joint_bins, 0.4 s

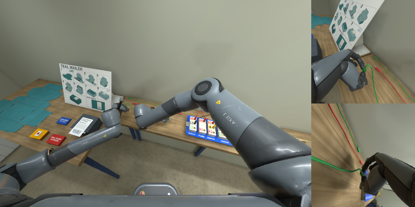R joints 87 12 -117 81 73 -106 116, 520 -90 36, -27 -63 -73, 81 -56 19, 0, tips 15 35 108, 25 55 109, 6 44 65, -13 41 58. L joints 15 57 -48 118 -2 -64 145, 576 199 82, 53 -48 -70, -54 -83 16, 0, tips 18 -36 108, 25 -57 109, 6 -45 63, -14 -43 56. Torso joints 720. Base. Head 0 48. Camera 130 1 623, 67 0 -74, 0 -100 0

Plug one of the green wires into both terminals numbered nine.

167 216 134 232 112 171 166 0 129 131 125 128 125 125 128 129 128 128 129 127 143 116 125 140 135 102 121 0 128 128 128 128 128 128 128 128 128 128 128 128 127 128 128 128 128 128
